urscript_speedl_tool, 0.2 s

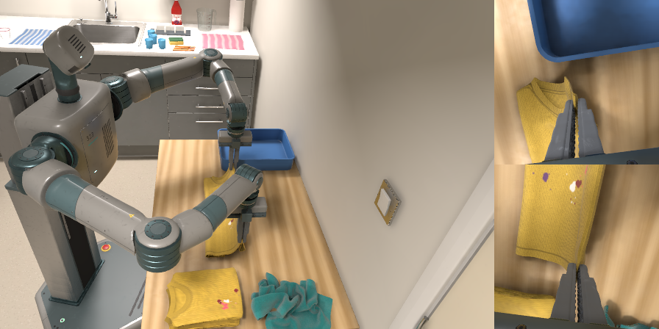R 60 929 813, 0 100 0, 99 0 13, 4. L 18 930 1200, 0 100 1, 99 0 13, 6. Base. Camera 1798, 5 61 79, 100 -8 0

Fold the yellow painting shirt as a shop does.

speedl(in_tool([0.002, 0.005, 0.063, 0.00, 0.00, 0.00]), a=5) # right
rq_move(248) # right
speedl(in_tool([0.002, 0.005, 0.060, 0.00, 0.00, 0.00]), a=5) # left
rq_move(246) # left
set_base([0.000, 0.000, 0.00])
